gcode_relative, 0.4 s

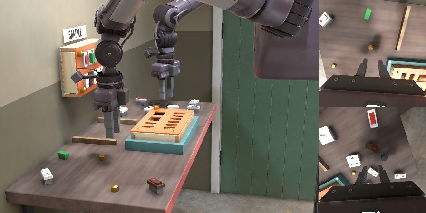R 456 -259 62, 0 0 -100, -40 -92 0, 33. L 485 194 79, 0 0 -100, 1 -100 0, 32. Base. Camera 98 1119 432, 26 -92 -28, -96 -26 -3

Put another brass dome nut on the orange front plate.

T1 G91 G1 X0.3 Y0.0 Z-0.1
T2 G91 G1 X28.3 Y10.6 Z-26.7
